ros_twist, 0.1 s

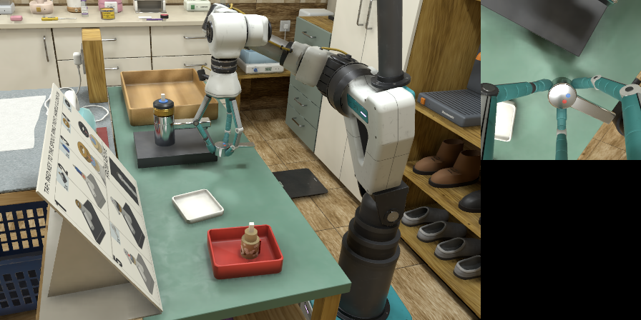R 440 -70 69, 0 0 -100, -100 -4 0, 33, tips 0 -21 198, 20 12 199, -20 13 199. Base. Camera 597 908 585, -18 -86 -48, -98 18 5

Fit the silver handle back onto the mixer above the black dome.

twist: {linear: {x: 0.098, y: -0.083, z: 0.196}, angular: {x: 0.00, y: 0.00, z: 0.00}}
gripper: {position: 0.033}
thumb: {thumb_x: 0.000, thumb_y: 0.035, thumb_z: -0.020}
index: {index_x: -0.046, index_y: -0.025, index_z: -0.031}
middle: {middle_x: 0.039, middle_y: -0.021, middle_z: -0.035}
cmd_vel: {linear: {x: 0.000, y: 0.000}, angular: {z: 0.00}}
